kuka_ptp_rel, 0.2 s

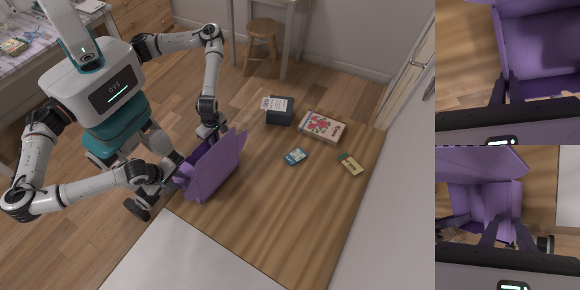R joints 95 45 -99 103 -76 59 -112, 475 -90 860, 7 45 -89, -24 -86 -45, 38. L joints 101 31 -111 97 -83 74 -123, 467 135 810, 0 1 -100, -13 -99 -1, 9. Torso joints 281. Base. Camera 923 -352 1728, -40 44 -81, 82 56 -10

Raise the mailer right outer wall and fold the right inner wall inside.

R: PTP_REL {A1 2.42, A2 -5.98, A3 -1.73, A4 -2.50, A5 -2.19, A6 5.55, A7 2.80}
R: GRIP(38.1)
L: PTP_REL {A1 -0.02, A2 -0.02, A3 0.00, A4 -0.06, A5 0.02, A6 0.00, A7 -0.04}
L: GRIP(6.1)
